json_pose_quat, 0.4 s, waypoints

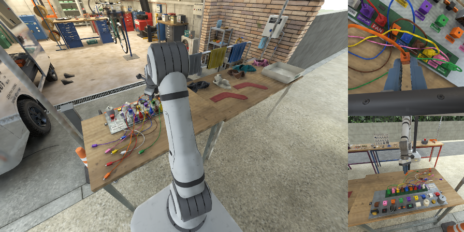R 666 -147 201, 32 -1 -95, 59 -78 21, 12. Base. Camera -7 106 708, 60 -39 -70, -54 -84 0
{"arm": {"position": [0.666, -0.147, 0.201], "rotation": [0.058, 0.931, 0.328, 0.150], "gripper": 0.012}, "base": [0.000, 0.000, 0.000]}

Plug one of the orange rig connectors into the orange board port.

{"arm": {"position": [0.719, -0.112, 0.153], "rotation": [-0.009, 0.940, 0.225, 0.257], "gripper": 0.000}}
